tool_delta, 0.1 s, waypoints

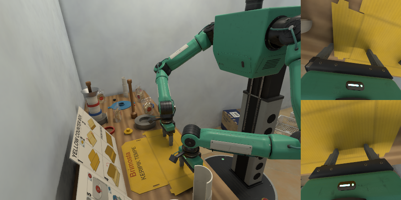R 55 606 791, 1 100 0, -30 0 95, 83. L 125 602 532, -2 100 4, -38 -4 92, 109. Base. Camera 621, -3 40 92, 100 8 0

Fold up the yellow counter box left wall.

R500500508500500500501 L501492506499500501499 B500501500
